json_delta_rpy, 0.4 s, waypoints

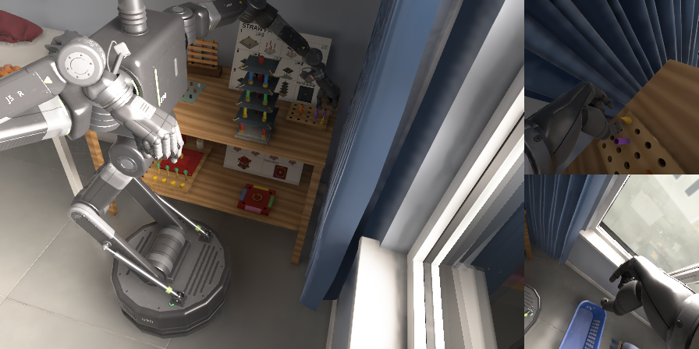R 206 -335 1231, 0 0 -100, 100 8 0, 23, tips 15 20 125, 15 73 125, 7 44 74, -10 40 66, -22 39 59. L 508 506 859, 1 0 -100, -96 28 -1, 17, tips 15 -24 125, 15 -69 126, 6 -43 74, -10 -41 66, -22 -39 59. Base. Camera 503 -854 1757, -12 70 -70, 97 24 8

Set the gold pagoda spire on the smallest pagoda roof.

{"right": {"thumb": {"thumb_x": -0.1, "thumb_y": 0.0, "thumb_z": 0.0}, "index": {"index_x": -0.1, "index_y": 0.4, "index_z": -0.1}, "middle": {"middle_x": 0.0, "middle_y": 0.0, "middle_z": 0.1}, "ring": {"ring_x": -0.1, "ring_y": -0.1, "ring_z": 0.0}, "little": {"little_x": 0.3, "little_y": 0.0, "little_z": 0.0}}, "left": {"position": {"x": 0.0, "y": 0.2, "z": -62.8}, "rotation": {"roll": -0.3, "pitch": 0.3, "yaw": 0.3}, "thumb": {"thumb_x": 0.1, "thumb_y": 0.7, "thumb_z": 0.0}, "index": {"index_x": -0.2, "index_y": 0.1, "index_z": 0.1}, "middle": {"middle_x": -0.1, "middle_y": 0.0, "middle_z": -0.2}, "ring": {"ring_x": 0.0, "ring_y": 0.0, "ring_z": 0.1}, "little": {"little_x": 0.0, "little_y": 0.0, "little_z": 0.1}}, "base": {"forward": 0.0, "left": -0.1, "turn_left": 0.0}}
